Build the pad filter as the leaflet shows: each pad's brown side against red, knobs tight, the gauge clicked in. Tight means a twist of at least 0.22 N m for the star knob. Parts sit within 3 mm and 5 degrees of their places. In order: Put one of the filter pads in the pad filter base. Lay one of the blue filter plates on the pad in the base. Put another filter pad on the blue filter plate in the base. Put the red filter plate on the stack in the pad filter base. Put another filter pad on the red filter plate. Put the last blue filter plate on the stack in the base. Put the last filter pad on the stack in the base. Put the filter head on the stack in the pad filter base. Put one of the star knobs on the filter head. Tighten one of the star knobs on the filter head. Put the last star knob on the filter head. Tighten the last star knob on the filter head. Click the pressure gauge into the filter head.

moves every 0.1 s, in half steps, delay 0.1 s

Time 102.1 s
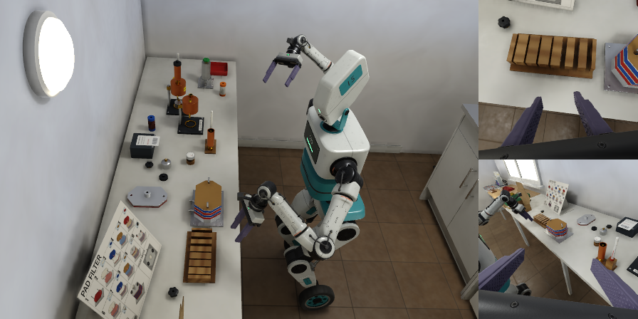C543 R567795708455549425427529562128e656806744 L525865525461591489473500596060e605837492

R485484477489496501500e491494505
R479476466483494501500e491488505
R475470455479492500500e482488509
R470462449473492498500e474486512 Le501496496
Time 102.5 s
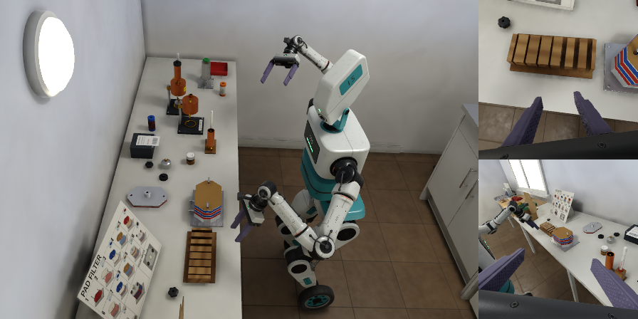C543 R563790700459539418424535555128e653804746 L525865525461591489473500596060e605837492

R465454445467490496500e467486514
R459450442461492493500e462484515
R452446442457494490500e459488515
R447442445450494484500e454484514
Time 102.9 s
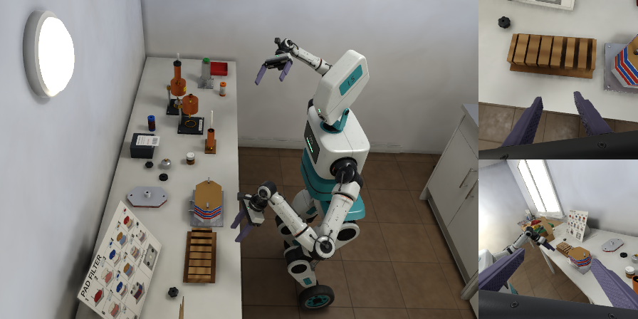C543 R554779688466517407424553537128e645801749 L525865525461591489473500596060e606836492

R437444450446496478500e452490514
R424448457441500471500e447492513
R412458465440504463500e441492511
R397478474440506453500e441500511
